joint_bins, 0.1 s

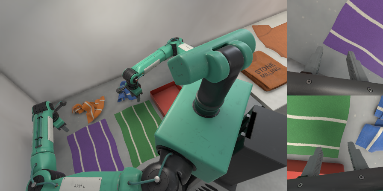R joints 68 40 -80 119 -107 94 3, 473 -138 123, 0 0 -100, 96 -28 0, 49. L joints 78 33 -83 69 81 -87 -62, 728 253 131, 0 0 -100, -99 13 0, 46. Torso joints 691. Base. Camera 51 301 957, 37 -46 -80, -85 -53 -9

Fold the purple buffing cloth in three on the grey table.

130 116 128 116 128 130 133 112 128 128 126 126 129 130 120 103 128 128 128 128
